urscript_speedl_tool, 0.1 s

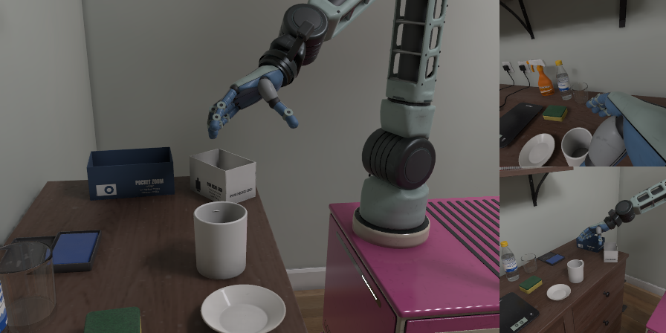R 8 203 730, 12 68 -72, -99 2 -14, 81, tips 13 -20 98, 18 99 98, 3 100 100, -11 100 96, -24 97 79. Camera 415, 0 34 94, 100 -1 0

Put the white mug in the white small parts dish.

speedl(in_tool([-0.014, 0.035, 0.028, -0.12, -0.21, -0.03]), a=5)
rq_move(0)
set_thumb([0.000, 0.000, 0.000])
set_index([0.000, 0.000, 0.000])
set_middle([0.000, 0.000, 0.000])
set_ring([0.000, 0.000, 0.000])
set_little([0.000, 0.000, 0.000])
